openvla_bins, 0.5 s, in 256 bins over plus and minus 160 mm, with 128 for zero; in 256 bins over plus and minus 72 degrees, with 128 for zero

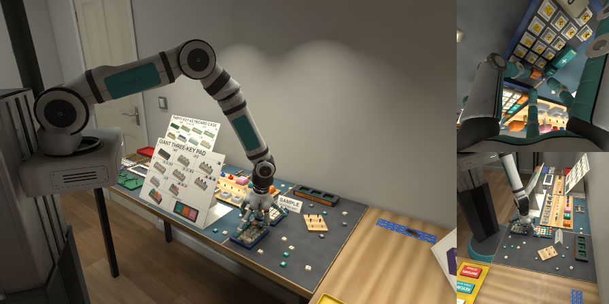R 106 264 1052, -6 87 48, -52 -44 73, 42, tips 0 -20 139, 113 -37 129, 20 27 147, -20 28 146, -113 -37 129. Base. Camera 644, -2 -94 -34

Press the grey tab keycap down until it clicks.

128 97 127 128 128 128 113 128 120 128 128 128 128 128 128 128 128 128 128 128 128 128 128 128 128
